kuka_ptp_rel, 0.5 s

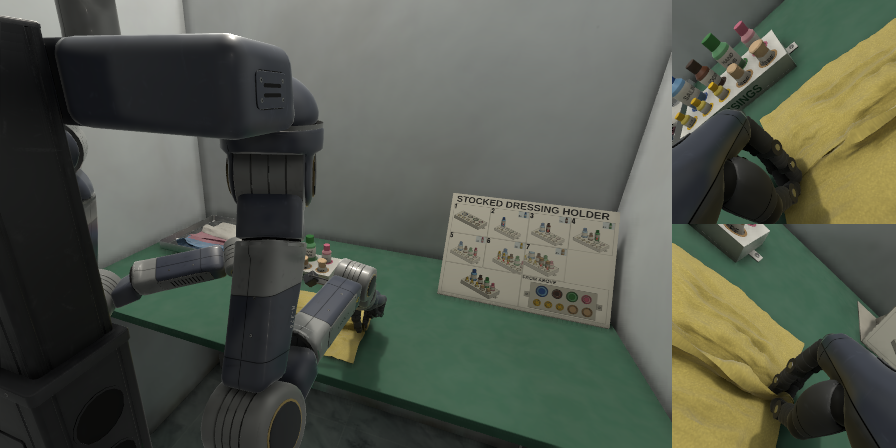R joints -22 -28 33 117 20 -52 -8, 356 -277 15, 6 0 -100, 100 -1 6, 0, tips 15 42 123, 24 53 126, 6 58 123, -10 43 56, -22 41 51. L joints -42 5 -19 96 -33 -80 60, 355 -62 14, 6 -1 -100, -100 1 -6, 0, tips 15 -34 123, 23 -43 123, 6 -47 123, -10 -43 56, -22 -42 51. Torso joints 599. Base. Camera -318 -430 541, 89 29 -36, 32 -95 3

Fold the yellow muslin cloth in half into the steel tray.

R: PTP_REL {A1 0.02, A2 -0.06, A3 -0.02, A4 0.04, A5 0.01, A6 0.04, A7 0.01}
R: GRIP(0.1)
L: PTP_REL {A1 -0.06, A2 0.77, A3 -0.01, A4 1.51, A5 0.90, A6 -2.16, A7 -1.30}
L: GRIP(38.2)
L: SET_thumb({thumb_x -0.4, thumb_y 26.8, thumb_z 3.8})
L: SET_index({index_x 4.3, index_y -35.1, index_z 5.5})
L: SET_middle({middle_x 0.5, middle_y -33.2, middle_z 4.5})
L: SET_ring({ring_x 0.2, ring_y 1.8, ring_z 7.0})
L: SET_little({little_x 0.5, little_y 2.6, little_z 4.8})
